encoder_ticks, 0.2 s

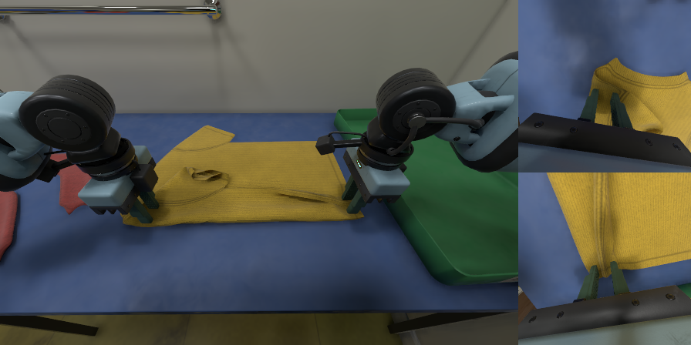R joints 144 45 -98 116 -79 87 -21, 482 -189 19, 1 0 -100, 100 1 1, 22. L joints 134 52 -86 121 97 -96 -20, 462 220 17, 0 0 -100, 100 0 0, 23. Torso joints 212. Base. Head 0 45. Camera 255 0 331, 71 0 -71, 0 -100 0
3690,2563,927,3369,1145,3043,1814,22,3572,2637,1071,3424,3153,961,1817,23,212,0,0,2048,2047,2560

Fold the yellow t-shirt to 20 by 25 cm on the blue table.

3691,2581,931,3416,1148,3044,1843,22,3569,2653,1075,3461,3158,961,1839,23,212,0,0,2048,2046,2559
